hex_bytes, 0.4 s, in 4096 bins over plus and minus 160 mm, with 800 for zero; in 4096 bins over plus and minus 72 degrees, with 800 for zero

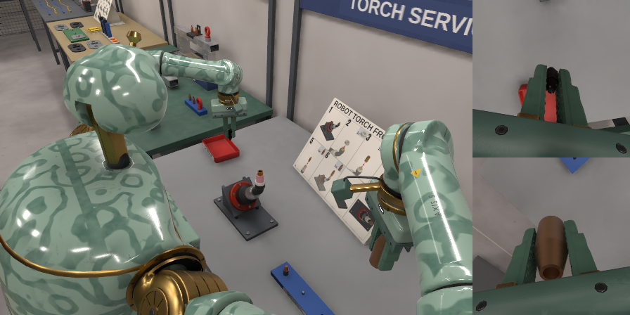R 229 467 366, 0 100 1, -5 -1 100, 29. L -38 599 974, -1 100 -1, -99 -1 -12, 12. Base. Camera 1626, -2 58 81, 100 3 0

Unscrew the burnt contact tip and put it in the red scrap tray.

800800800800800800D4C4338DCA42800800800FFF800800800
